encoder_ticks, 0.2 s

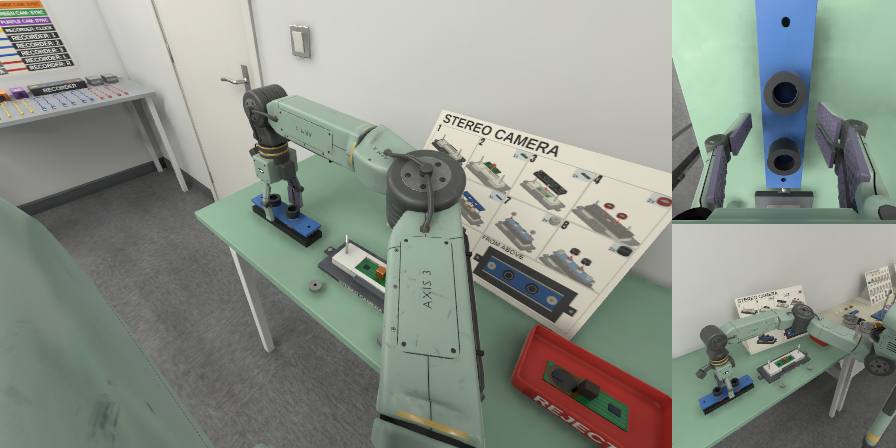R joints -22 108 -93 67 -72 94 0, 575 517 55, 0 -1 -100, 100 -3 0, 71. Torso joints 587. Base. Camera 222 54 476, 59 49 -64, 63 -77 0
1799,3276,986,2805,1224,3122,2053,71,587,0,0,2048

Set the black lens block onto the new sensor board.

1807,3255,974,2828,1211,3095,2063,71,588,0,0,2048
